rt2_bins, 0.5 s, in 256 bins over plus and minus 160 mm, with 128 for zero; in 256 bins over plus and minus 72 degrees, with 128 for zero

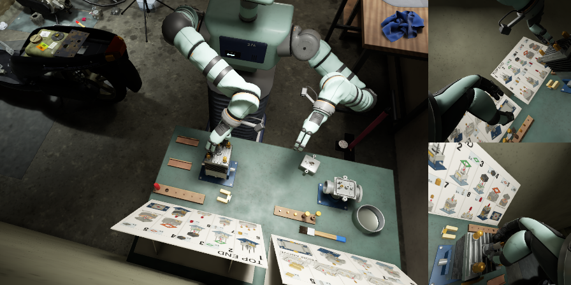R 568 11 218, -1 -1 -100, 75 -66 0, 25, tips 12 20 104, 20 58 105, 6 58 105. L 508 260 242, 41 -13 -90, -86 26 -43, 37, tips 12 -14 105, 17 -64 105, 4 -64 106. Base. Camera 933 93 969, -45 -12 -89, -24 97 -1

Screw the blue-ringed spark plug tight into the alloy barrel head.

0 129 128 129 129 127 211 170 128 128 128 128 128 128 128 128 128 128 128 128 128 128 128 138 128 128 128 128 128 128 128 128 128 128 128 128
